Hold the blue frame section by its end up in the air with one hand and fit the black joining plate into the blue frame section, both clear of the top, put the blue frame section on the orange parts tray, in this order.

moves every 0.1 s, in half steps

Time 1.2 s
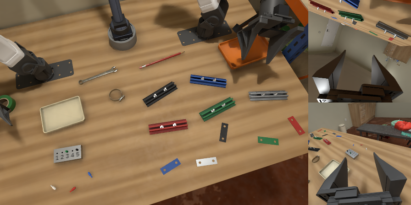C568 R401628275579533449445501416075 L569628331489538408596528501075

R500500500500500500477 L500500500500500500465
R511498500498492506500 L503500497503500499500
R525494501491480516500 L508498490505502498500
R547492501484462528500 L510500480510506497500
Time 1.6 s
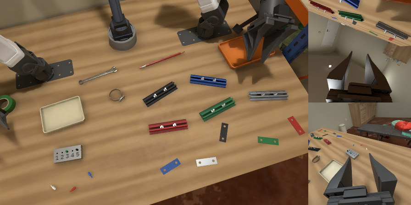C568 R402628276580533451447501415052 L569629331489538408596529500040

R572494503477440542500 L509500471517508496500
R587494504468426554500 L513498462520510493500
R593498509462418558500 L514496458522510489500
R595504514459414559500 L515498457522508487500
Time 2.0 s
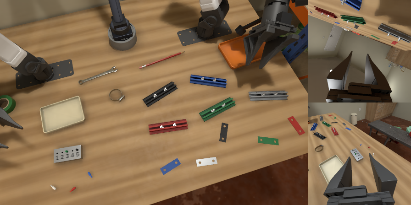C568 R414626276585544472477484404052 L568629327482545413596529495040

R593508516455412558500 L513502456522508487500
R588518511452412556500 L511504455520506487500
R583528503448412555500 L510504452521506485500
R582532500445412551500 L510504452519506484500
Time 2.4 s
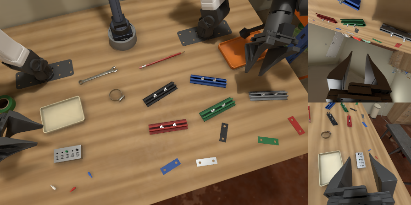C568 R428627278581559497520466408052 L567631322478554419596526491040

R581530496442412548500 L509504452517504483500
R583528497439412545500 L509504452515504484500
R586528495438412542500 L506506453513502484500
R591528498436412537500 L504508452513502484500
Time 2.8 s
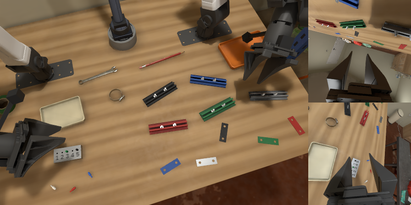C568 R441629279568572510559453435052 L565632316476561424597523488040

R595528499435412534500 L502508451511502483500
R601528500432414531500 L500506451509502484500
R608528500429414528500 L500506451509502484500
R617528504428414523500 L498506450507502483500
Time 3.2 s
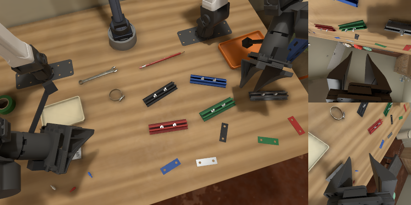C568 R456631282555583513583449477052 L563635312476566429597519485040

R626526507425414520500 L496506451507502483500
R634526515423416515500 L496506451506502485500
R642526522423416510500 L494506450504502484500
R647526531423420504500 L494506450504502484500
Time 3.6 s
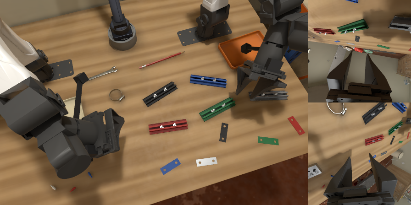C568 R474633288546589508585454525052 L560637307477571433597515482040

R651526537425422500500 L491506451502502484500
R653524544427426494500 L491508451501502486500
R652524552428430491500 L491510453501500486500
R645528562434434489500 L489510452501500486500
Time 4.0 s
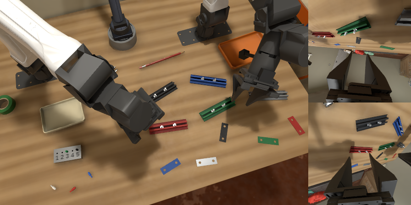C568 R492637298545589499569465564052 L557639303479574436597511480040

R634536573438438488500 L487510452499500487500
R626538585441440485500 L486510454499500487500
R622538594443444481500 L484510453499500487500
R618534603446446478500 L484510453499500487500
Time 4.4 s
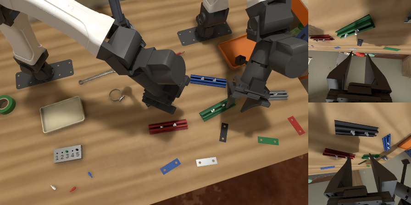C568 R508641312551586493546480587052 L554642300480576438597507477040

R613534612449448477500 L484510453499500487500
R596538609455454478500 L485510455496500488500
R579540598460462482500 L487508458496500490500
R561538580467470485500 L491506462495500491500
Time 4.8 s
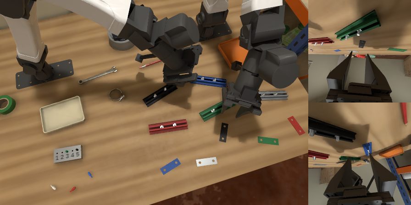C568 R521643329561579491524492597052 L551645296482578440597503475040

R546530557473478487500 L494502465
R533524535480486490500 L497498471494498493500
hold
hold
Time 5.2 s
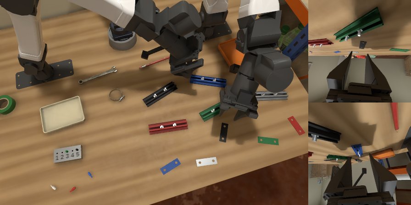C568 R526644335566574490516499599052 L550646295483578440597501475040

hold
hold
hold
hold
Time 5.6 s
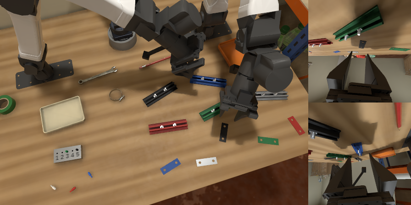C568 R526643335567573489516500599052 L550646295484578439597500475040

R513522488498504499500 L504500474498494499500
R527520481499508497500 L504512467500490500500
R536530475501510496500 L505538472504486501500
R537540476501512496500 L504560480506484502500
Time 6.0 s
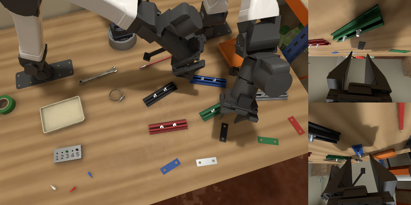C568 R527646334566574489517500599052 L551649293485579440597501478040

R530544478501512496500 L501562487506486502500
R521544480501510496500 L501554492
R515538484 L499548497
R511534489501506498500 L498538499
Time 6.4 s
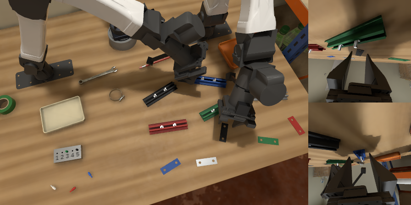C568 R530650333566574487520499598052 L551655292487580441598502482040

R506534491 L498530499
R499536491 L499524497
L498522499
hold
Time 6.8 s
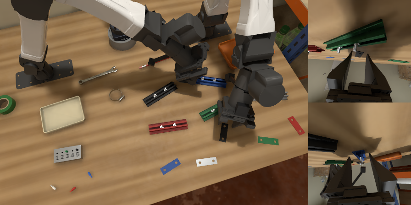C568 R530651333567573487520499598052 L551656292488580441598503483040

hold
hold
hold
hold
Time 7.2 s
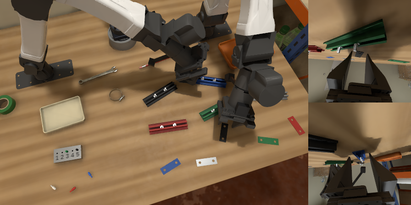C568 R531651333567573487520499598052 L551656292488580441598503483040

hold
R493524491500506504470 L499518504503500499478
R493520491500506506500 L498516506
R493526491 L496516509504500500500
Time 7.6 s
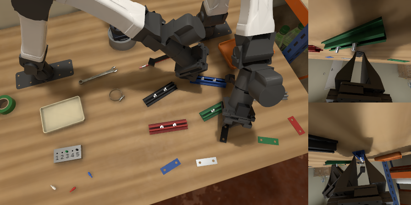C568 R531651333567573487520498598022 L552656291488579440599502483019

R493534491500506504500 L495516513506500502497
R493536491
R493536491500504504478
hold
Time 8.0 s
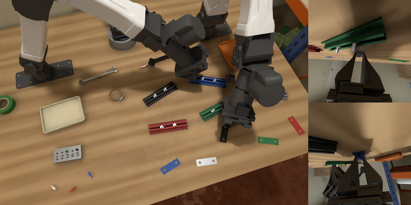C568 R531652332567573487521498598015 L552656291488579440599502483019

hold
hold
hold
hold
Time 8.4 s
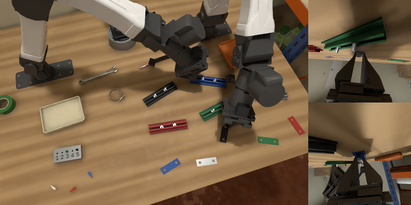C568 R531652332567573487521498598015 L552656291488579440599502483019

R491530490 L499476504500502500500
R493522491500504504500 L503436499496506500500
R496482490500504500500 L500400511494518500500
R498436488499502497500 L494366526491532501500
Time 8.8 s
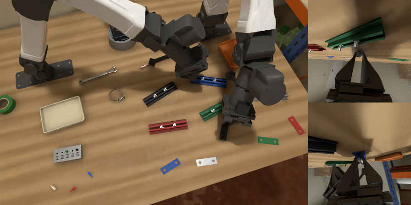C568 R531652332568573487521498598015 L552652293487580441598502482019

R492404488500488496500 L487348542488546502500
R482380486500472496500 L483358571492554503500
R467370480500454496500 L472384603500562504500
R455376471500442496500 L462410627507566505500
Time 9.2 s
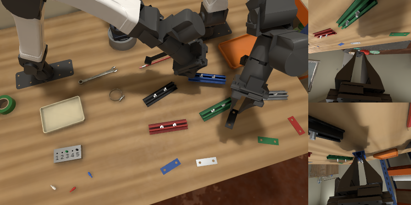C568 R528643330567573492513498599015 L552632297477575438593498464019

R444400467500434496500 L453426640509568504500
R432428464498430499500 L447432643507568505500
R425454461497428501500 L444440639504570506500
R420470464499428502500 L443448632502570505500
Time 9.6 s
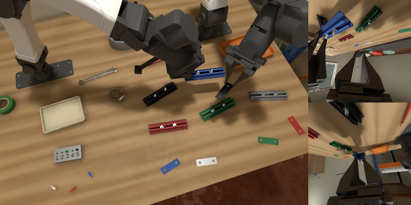C568 R522633323569572508490499599015 L547624313463576447581500442019

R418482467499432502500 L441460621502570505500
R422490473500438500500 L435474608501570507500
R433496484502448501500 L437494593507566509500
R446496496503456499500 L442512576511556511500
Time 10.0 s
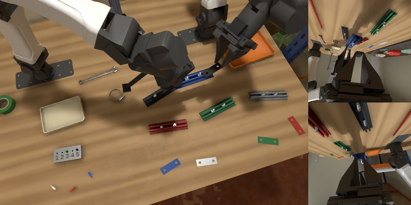C568 R513633317564573522468500595015 L541622327449577461563503422019

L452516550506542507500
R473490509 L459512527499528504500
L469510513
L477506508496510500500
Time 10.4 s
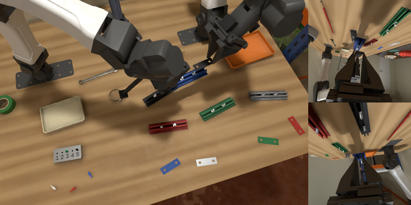C568 R511633317562573528459499591015 L536624331444577470552505415019

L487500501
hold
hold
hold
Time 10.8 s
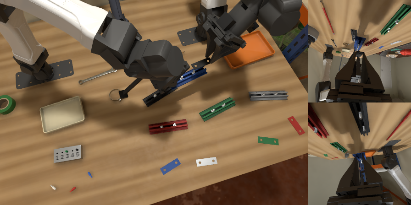C568 R511633318562573529458499591015 L535623331444577469551503414019

hold
L481508494499500504500
L466512489499498504500
L452518481499496504500
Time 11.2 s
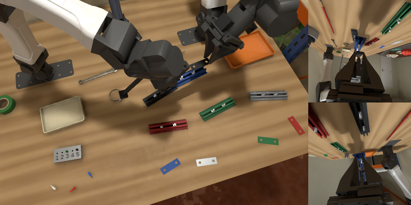C568 R511633318562573529458499591015 L533624331443576470550504414019

L447524477498494506500
L457526474
L469526475497490503500
L483522478
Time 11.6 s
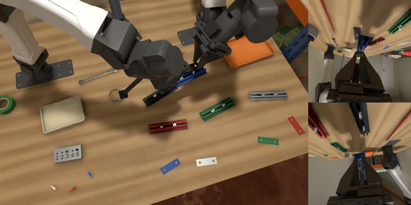C568 R511633318562573529458499591015 L527627329441575470550505414019

L491518484
hold
L499508491498494499500
hold
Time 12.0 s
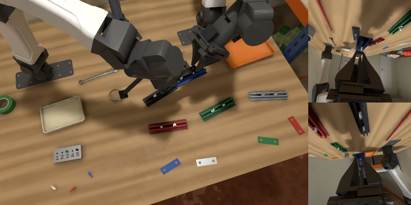C568 R511633318561573529458499591015 L526628327441574468552505415019

hold
hold
hold
hold
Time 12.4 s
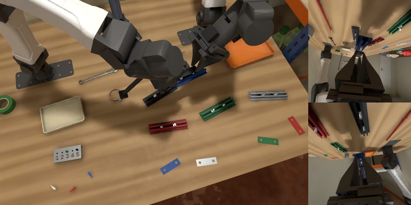C568 R511633318561573529458499591015 L526628327441574468553505415019

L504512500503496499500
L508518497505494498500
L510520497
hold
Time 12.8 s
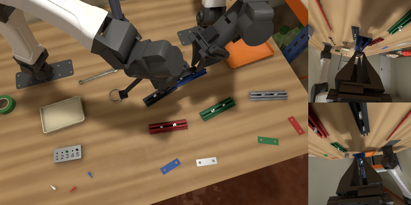C568 R511633318561573529458499591015 L526629327441574468553506416019

hold
hold
hold
hold
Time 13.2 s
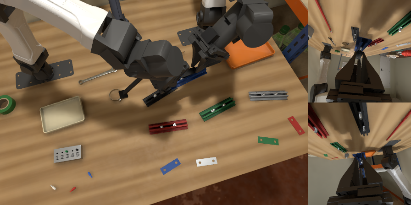C568 R511633318561573529458499591015 L526629327441574468554506416019

hold
L504504500510498485500
L503498499516502472500
L503504499516502470500
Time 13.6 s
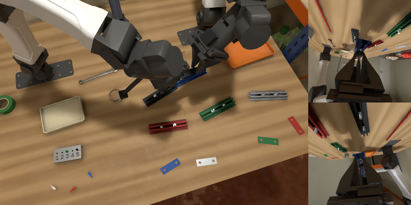C568 R510633318561573529458499591015 L526630327444578471553506415019

L503508499
L506512500
L506514500506496490500
L504514500
